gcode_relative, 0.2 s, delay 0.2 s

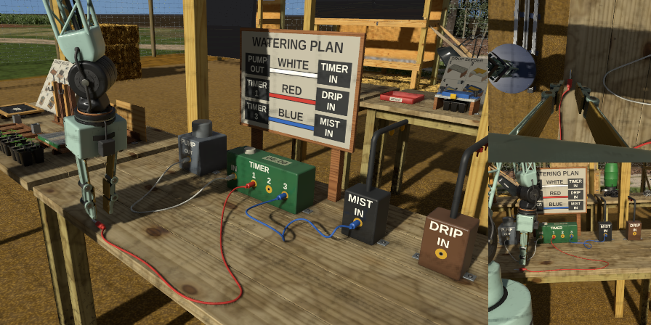R 318 -477 68, 13 9 -99, 58 -82 0, 31. Base. Camera -683 -699 538, 93 -14 -34, -14 -99 1

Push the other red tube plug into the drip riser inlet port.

G91 G1 X0.0 Y0.0 Z-7.5 A0.0 B0.0 C0.5 S30.7
